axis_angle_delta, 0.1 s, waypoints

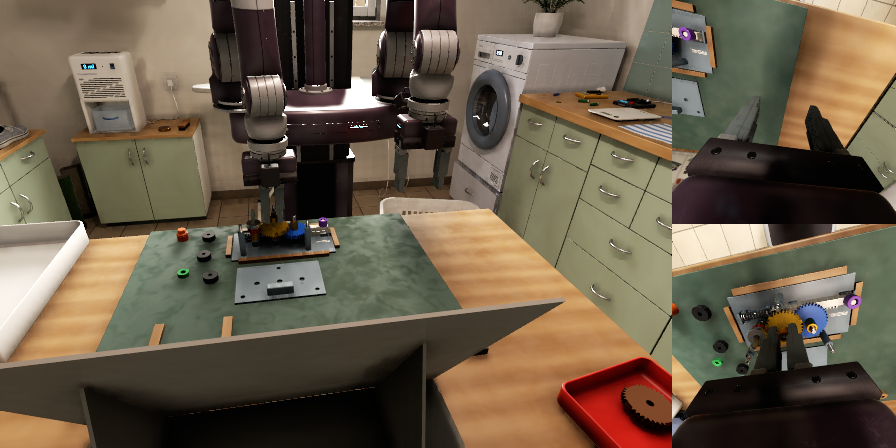R 340 -136 81, 0 0 -100, 0 100 0, 14. L 380 136 148, 0 0 -100, 0 100 0, 65. Base. Camera 1026 -135 444, -86 15 -49, 17 99 1

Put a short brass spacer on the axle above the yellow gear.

right position: 0.0 0.0 -1.2; rotation: 0.72 0.28 -0.64 0.2; gripper: 0.0
left position: 0.0 -0.1 0.0
base: 0.1 0.0 0.0
